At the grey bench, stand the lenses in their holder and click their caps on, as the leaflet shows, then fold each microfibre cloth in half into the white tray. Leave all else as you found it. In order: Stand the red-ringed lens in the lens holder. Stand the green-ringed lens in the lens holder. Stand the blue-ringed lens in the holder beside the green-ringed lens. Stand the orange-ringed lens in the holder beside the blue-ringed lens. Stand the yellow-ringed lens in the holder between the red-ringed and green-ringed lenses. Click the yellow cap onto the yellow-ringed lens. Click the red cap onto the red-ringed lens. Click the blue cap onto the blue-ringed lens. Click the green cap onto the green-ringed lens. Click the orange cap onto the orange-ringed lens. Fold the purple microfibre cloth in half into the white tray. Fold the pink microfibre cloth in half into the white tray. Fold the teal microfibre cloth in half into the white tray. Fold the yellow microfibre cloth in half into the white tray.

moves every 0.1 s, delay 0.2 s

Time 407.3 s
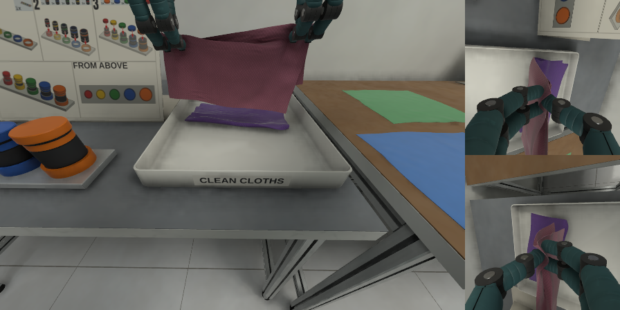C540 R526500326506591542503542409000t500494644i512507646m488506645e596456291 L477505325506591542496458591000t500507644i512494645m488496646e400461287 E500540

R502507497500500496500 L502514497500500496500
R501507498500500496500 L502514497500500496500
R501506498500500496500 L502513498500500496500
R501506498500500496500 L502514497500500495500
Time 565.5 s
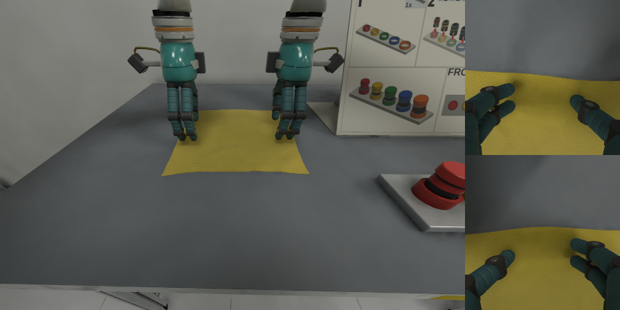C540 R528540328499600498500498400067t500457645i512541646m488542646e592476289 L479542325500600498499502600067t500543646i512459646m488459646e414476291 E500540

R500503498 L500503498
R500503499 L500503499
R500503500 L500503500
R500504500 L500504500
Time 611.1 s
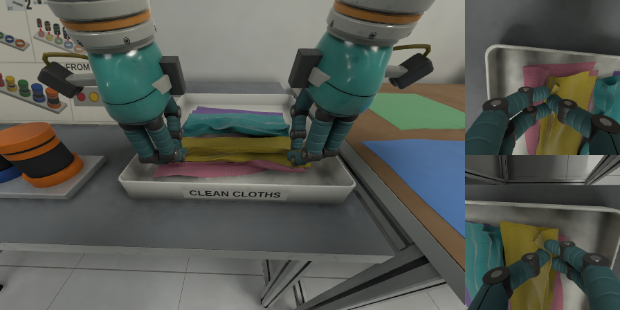C540 R526538304499597524504524403000t500500644i512510647m488516644e602480287 L478541301501598521500479598000t500513643i512501643m488504644e403471293 E500540

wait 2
R500500499499500500500 L500500500499501500500
R500500499499501500500
L500500500499500500500
R500500500499501500500 L500500499499500500500
L500500499499501500500
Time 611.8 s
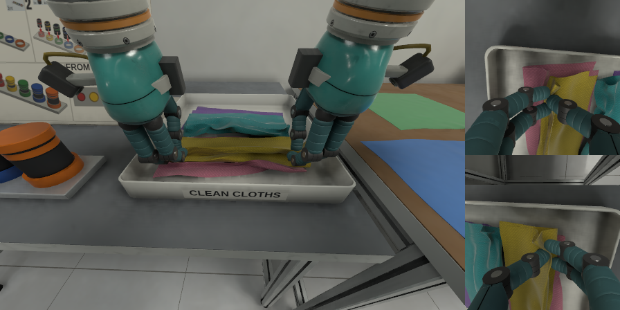C540 R526538304499597523503523403000t500500644i512510647m488516644e602480287 L478541301501598520500480598000t500514643i512501643m488504644e403471293 E500540

R500501499499501500500 L500501500499501500500
L500501500499500500500
R500500500499501500500 L500500500499500500500
R500500500 L500500500499500500500
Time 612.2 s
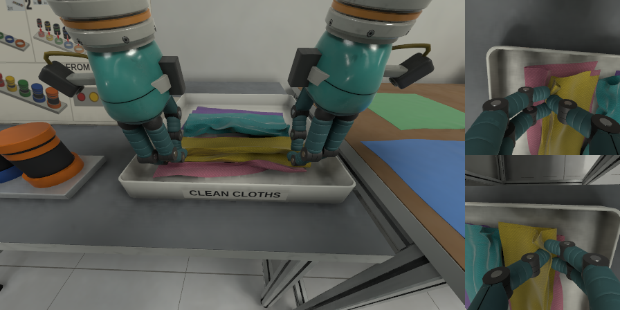C540 R526538304499597522502522403000t500500644i512510647m488516644e601480287 L478541300501598519501481598000t500514643i512501643m488504644e403471293 E500540

R500500500499501500500 L500500500499500500500
R500501499 L500501499498501500500
R500500499499501500500
hold
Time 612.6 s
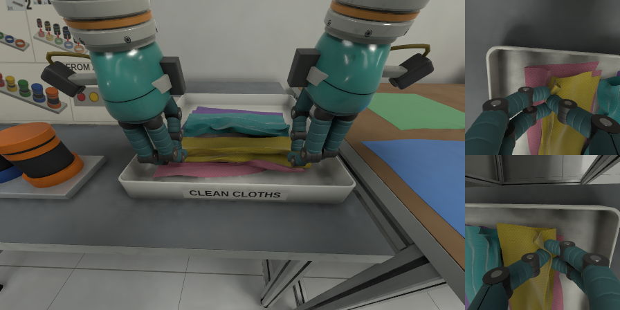C540 R526538304499598521501521402000t500500644i512510647m488516644e601480287 L478541300501599517501483599000t500514643i512501643m488504644e403471293 E500540

R499500500500501500500 L500500499499500501500
R499501500499501500500
R500501500 L500500500499501500500
R500500500499501500500
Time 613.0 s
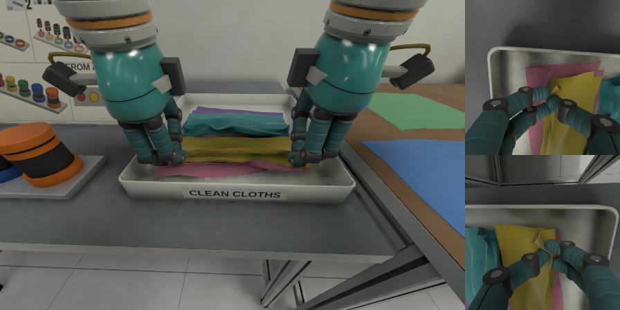C540 R526538303500598520499520402000t500500644i512510647m488516644e601480287 L478541300500599515502485599000t500514643i512501643m488504644e404471293 E500540

L500501500499500500500
R500501500500501500500 L500501500498500500500
R500501499499501500500
L500500500
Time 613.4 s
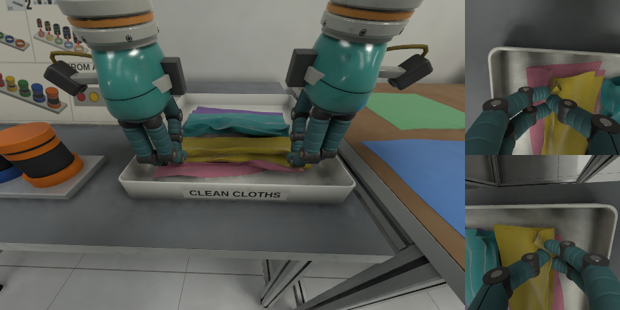C540 R526538303500598519498519402000t500500644i512510647m488516644e601481287 L478541300500599513503487599000t500514643i512501643m488504644e403471293 E500540

R500500500499501499500 L500500499499500500500
hold
R500501500499500500500 L500501500499501500500
L500501499499501500500
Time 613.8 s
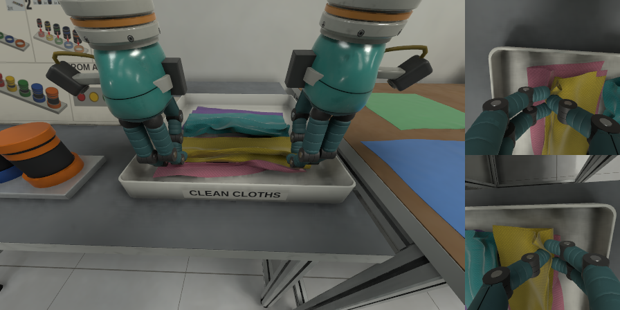C540 R526539303501598517497517402000t500500644i512510647m488516644e600481288 L478541300500599512503488599000t500514643i512501643m488504644e403471293 E500540

R501501500499500500500 L500501499498500500500
hold
R500500499499500500500 L500501500499500500500
R500500499498500500500 L500501500499500500500
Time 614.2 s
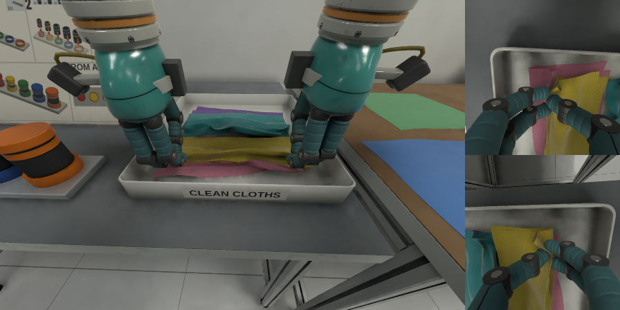C540 R526539303501599516497516401000t500500644i512510647m488516644e600481288 L478542299500600510504490599000t500514643i512501643m488504644e403471293 E500540

R500501500 L500500500499500500500
R500501500499500500500 L500500500499500500500
R500501500499500500500 L500501500499500500500
R500501500499500500500 L500501500499500500500
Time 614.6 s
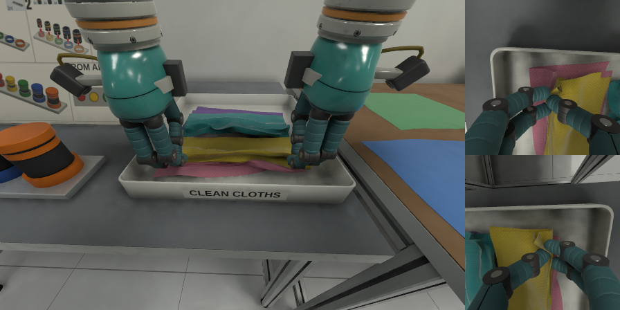C540 R526539303501599514497514401000t500500644i512510647m488516644e600481288 L478542299500600508504492600000t500514643i512501643m488504644e403471293 E500540

R500501499498500500500 L500500500499500500500
L500500499499500500500
L500501499499500500500
R500500500499500500500 L500501500499500500500
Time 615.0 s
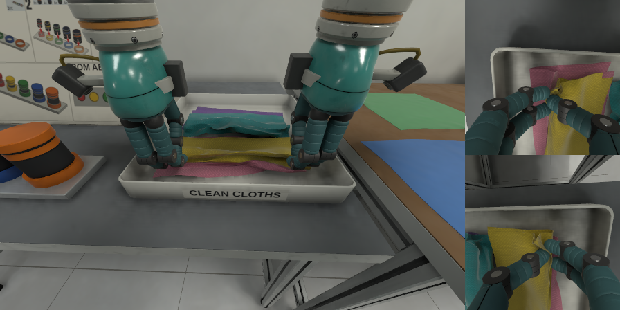C540 R526540302501599512497512401000t500500644i512510647m488516644e600481288 L478542299500600507504493600000t500514643i512501643m488504644e403471293 E500540

L500500500499500500500
hold
L500500500
hold
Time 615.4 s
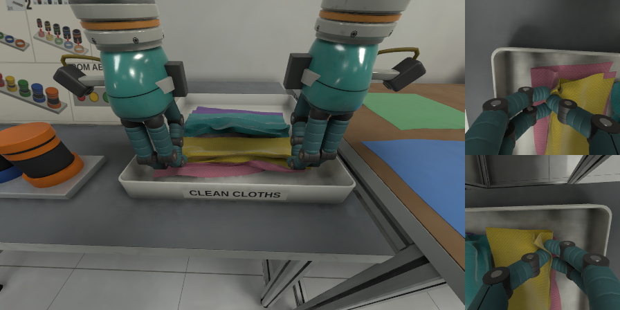C540 R526540302501599511497511401000t500500644i512510647m488516644e600481288 L478542299500600505504495600000t500514643i512501643m488504644e403471293 E500540

Li500503499
Rt500505496i500492496m500497499 Lt500496499i500498500m500500499
Rt500491500i500501498m500500501 Lt500501501i500489503m500487502
Rt500481502i500508500m500502502 Lt500505502i500483503m500480502
Rt500480502i500510500m500503502 Lt500507503i500484503m500479502
Ri500509501 Lt500505502m500486501
Rt500495500i500504500 Lm500494501
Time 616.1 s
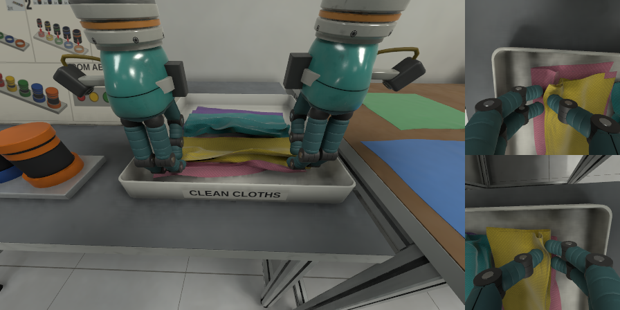C540 R526540302501599511497511401015t500485645i512515646m488518646e600481288 L478542299500600505504495600013t500517645i512487646m488488646e403471293 E500540

hold
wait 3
R500501499499500500500
L500500500499500500500
R500500499499500500500
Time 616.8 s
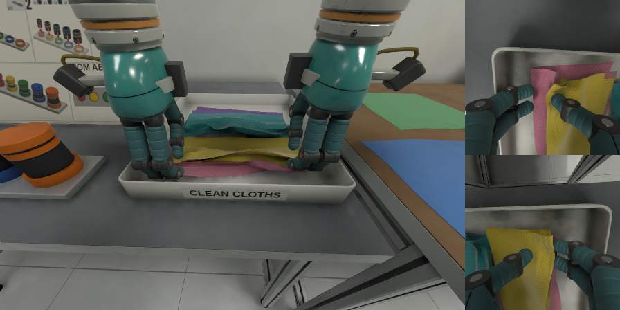C540 R526540302501599511497511401022t500479645i512519646m488519646e600481288 L478542299500600505504495600020t500519645i512482647m488482647e403471293 E500540

R500500498 L500500499499500500500
R500500498499500500500
R500500498 L500500500499500500500
R500500498499500500500 L500499500498500500500
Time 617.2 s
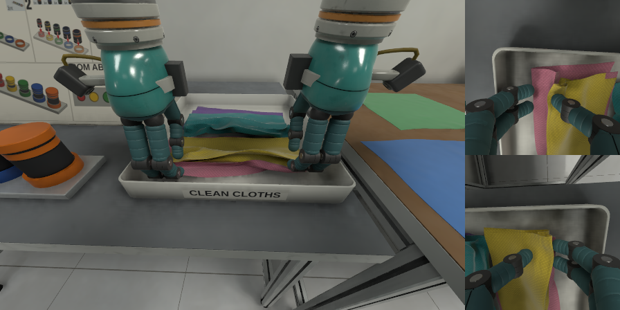C540 R526540302501600509497509400022t500479645i512519646m488519646e600481288 L478542299500600504504496600020t500519645i512482647m488482647e403471293 E500540

R500500498498500500500
L500500499
R500500499 L500500499499500500500
R499500498499500500500
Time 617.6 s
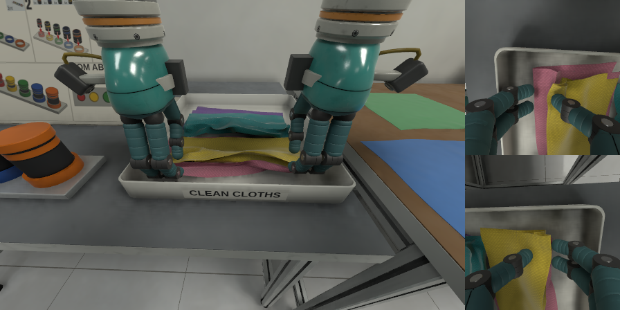C540 R526540301501600507497507400022t500479645i512519646m488519646e600481288 L478542298500600502504498600020t500519645i512482647m488482647e403471293 E500540

R500500498 L500500500499500500500
R500499498499500500500
R500499498498500500500 L500499499499500500500
R500499498
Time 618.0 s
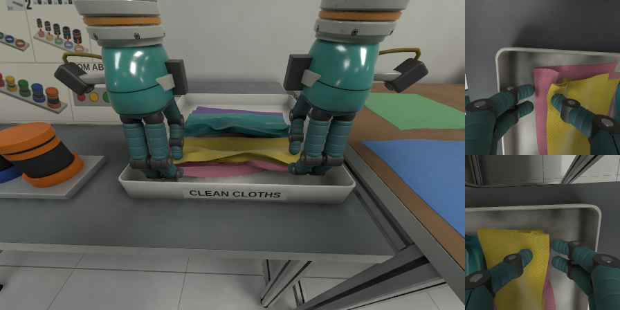C540 R526540300501600506497506400022t500479645i512519646m488519646e600481288 L477542298500600501504499600020t500519645i512482647m488482647e403471293 E500540

R500499498499500500500 L500499500499500500500
R500499498499500500500
R500499498498500500500 L500499500499500500500
L500499499498500500500
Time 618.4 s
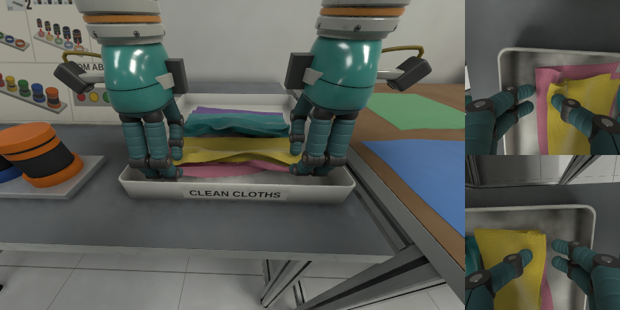C540 R526539299501600504497504400022t500479645i512519646m488519646e600481288 L477542298500600499504501600020t500519645i512482647m488482647e403471293 E500540

R500499498499500500500 L500498499
R500499498499500500500 L500498499499500501500
R500499498498501500500 L500498499498500501500
R500499498 L500498499498500500500
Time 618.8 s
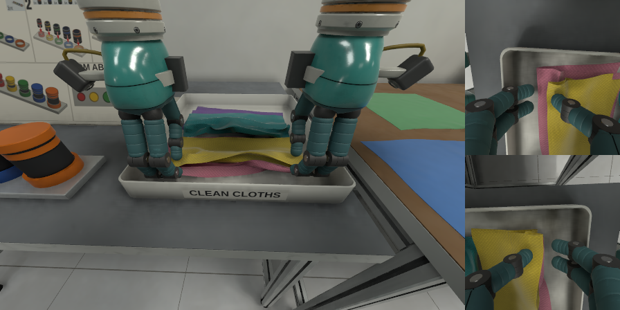C540 R526539298500600501497501400022t500479645i512519646m488519646e600481288 L477541297500600497504503600020t500519645i512482647m488482647e404471293 E500540

R500499498499500500500 L500497499498500500500
R500498498498499500500 L500497499
R500496499 L500497499499500500500
R500495499499500500500 L500496499498500500500
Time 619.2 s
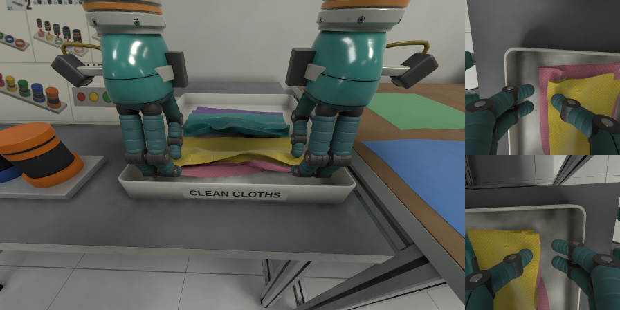C540 R526538297500600500496500400022t500479645i512519646m488519646e600481288 L477540297500600495504505600020t500519645i512482647m488482647e404470293 E500540

R500495499 L500494500
R500494500498500500500 L500493500499500500500
R500494500 L500492500
R500494500 L500492501499500500500
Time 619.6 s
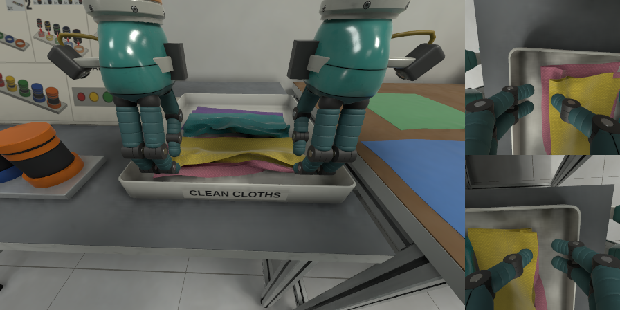C540 R526537297500600498497498400022t500479645i512519646m488519646e600480288 L478538297499600493504507600020t500519645i512482647m488482647e404470293 E500540

R500494500499501500500 L500492501
L500495501
R500499500499500500500
hold
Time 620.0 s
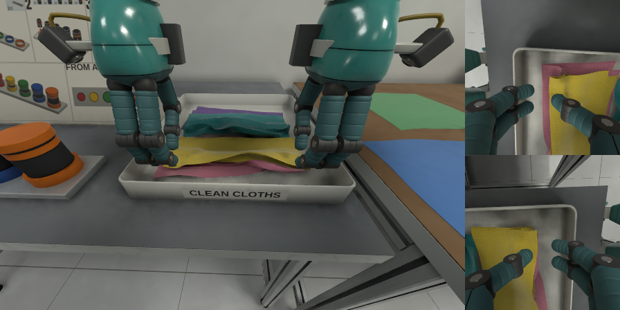C540 R526533297500600495496495400022t500479645i512519646m488519646e600478289 L478534297499600492504508600020t500519645i512482647m488482647e404467294 E500540

hold
R496500500503500500500 L498499500
R493500500505500500500 L496499500
R491499500506500500500 L495499500
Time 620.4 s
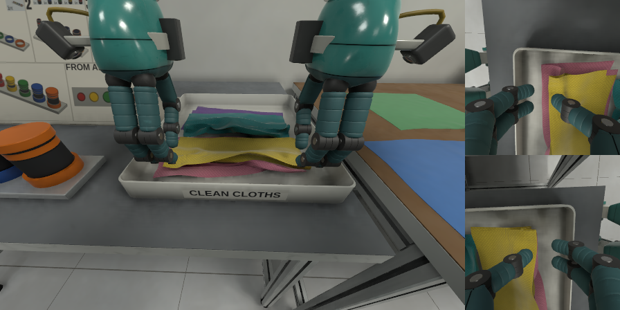C540 R526533297500600495496495400022t500479645i512519646m488519646e600478289 L478534297499600491504509600020t500519645i512482647m488482647e404467294 E500540

R490499500508500500500 L496498500
R489499500508500500500 L496498500
R489500500508500500500 L495498500
R489500500508500500500 L494498500
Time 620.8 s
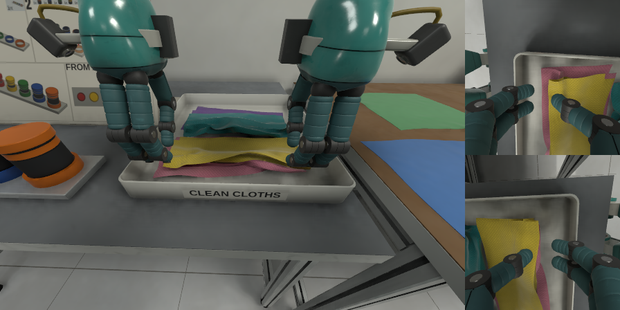C540 R522533297500600504496504400022t500479645i512519646m488519646e597479290 L476534297499600491504509600020t500519645i512482647m488482647e402467293 E500540

R489499500507499500500 L494498500
R490499500507499500500 L494498500
R491500500508500500500 L494498500
R491501500507500500500 L494497500
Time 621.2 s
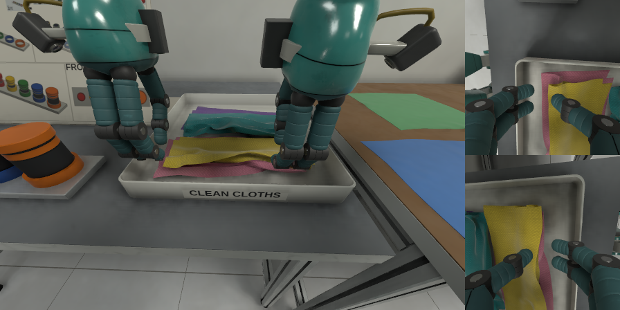C540 R517533298501598517497517402022t500479645i512519646m488519646e590479293 L473533297499600491504509600020t500519645i512482647m488482647e399466291 E500540

R491501501507500500500 L494497500
R490502502506500500500 L495498501
R490503502505500500500 L496499501
R490505503505500500500 L496499500
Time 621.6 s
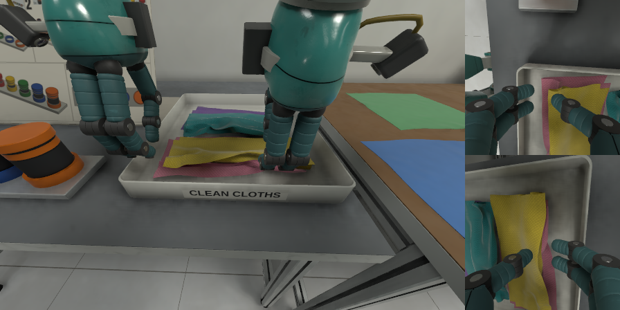C540 R514533298501596527497527404022t500479645i512519646m488519646e587480294 L471532297500600491504509600020t500519645i512482647m488482647e397465290 E500540

R491505503505500500500 L496499500
R492505503504500500500 L496499500e497495498
R493505503504500500500 L497498500
R495503502 L498498500
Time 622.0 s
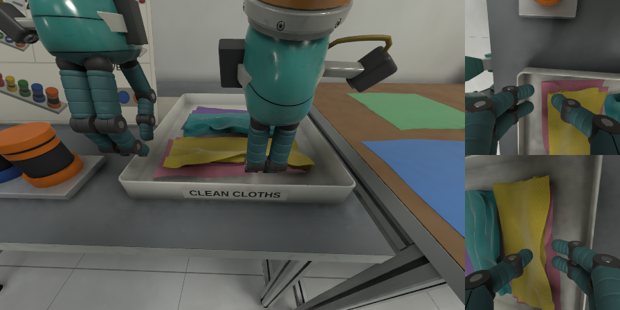C540 R509535299501594535497535406022t500479645i512519646m488519646e580482296 L469531297500600491504509600020t500519645i512482647m488482647e395464289 E500540

L499500500
hold
hold
R500501501501500500500
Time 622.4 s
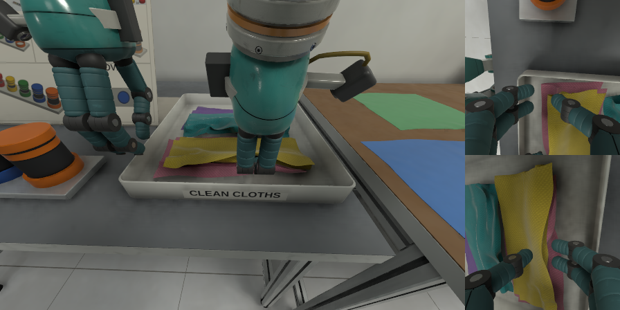C540 R507536300501593538497538407022t500479645i512519646m488519646e579483296 L468531298499600491504509600020t500519645i512482647m488482647e395463289 E500540

R499502503502500500500
R499503504502500500500
R499502504502500500500
R500502504
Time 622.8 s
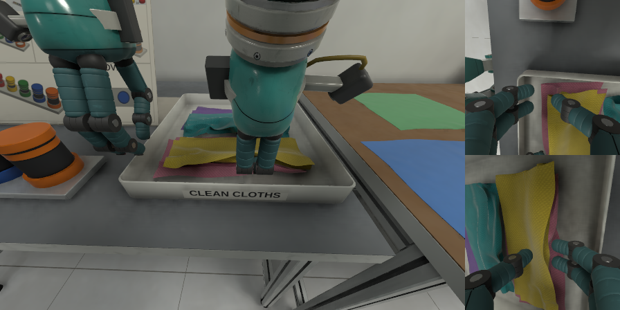C540 R507537301501592539497539408022t500479645i512519646m488519646e579483296 L468531298499600491504509600020t500519645i512482647m488482647e395463289 E500540

R500501505
R500500505
R500500505
R500500505
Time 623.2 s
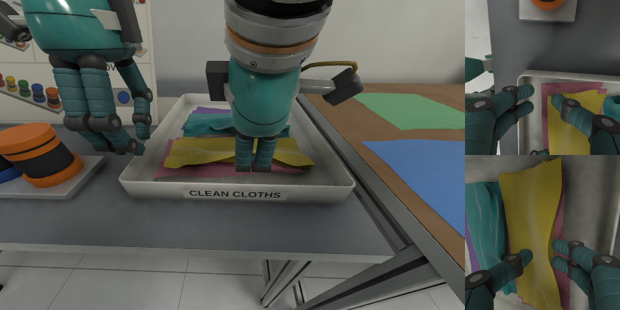C540 R507538303502591540497541409022t500479645i512519646m488519646e579483296 L468531298499600491504509600020t500519645i512482647m488482647e395463289 E500540

R500500504
hold
R500500501
hold
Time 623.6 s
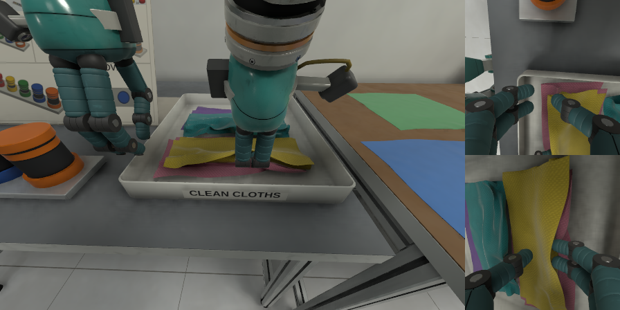C540 R507538305502591540497541409022t500479645i512519646m488519646e579483296 L468531298499600491504509600020t500519645i512482647m488482647e395463289 E500540

hold
R500500502501500500500
R500500505502500500500
R500500506502500500500
R500501506502500500500
R500501505502500500500
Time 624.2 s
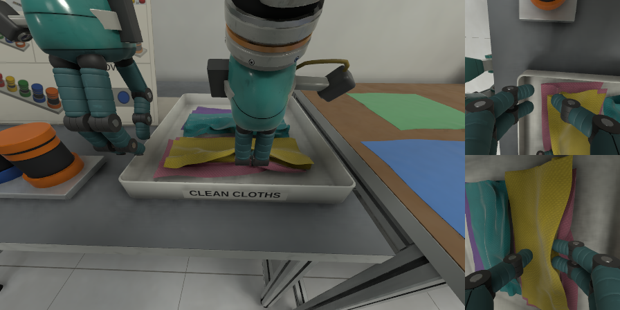C540 R507538306501591542497542409022t500479645i512519646m488519646e579483296 L468531298499600491504509600020t500519645i512482647m488482647e395463289 E500540

R500500505
R500500506502500500500
R500500506502500500500
R500501506502500500500
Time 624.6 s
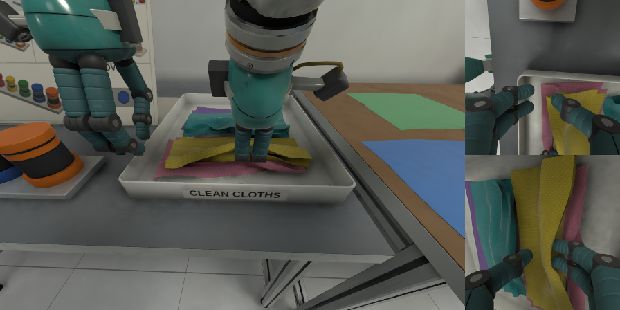C540 R507538309501590544497544410022t500479645i512519646m488519646e579482296 L468531298499600491504509600020t500519645i512482647m488482647e395463289 E500540

R499500506502500500500
R499500503
hold
hold
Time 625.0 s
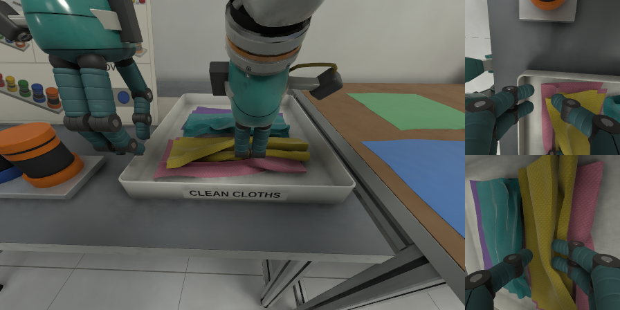C540 R507538312502588547497547412022t500479645i512519646m488519646e579482296 L468531298499600491504509600020t500519645i512482647m488482647e395463289 E500540

hold
hold
hold
R500500500499500500500
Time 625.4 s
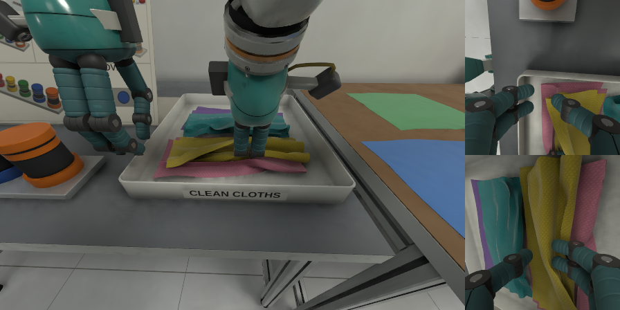C540 R507538312502588547497547412022t500479645i512519646m488519646e579482296 L468531298499600491504509600020t500519645i512482647m488482647e395463289 E500540

R500501501497500500500
R500501502497500500500
R500501501497500500500
R500501501497500500500
R500501501496500500500
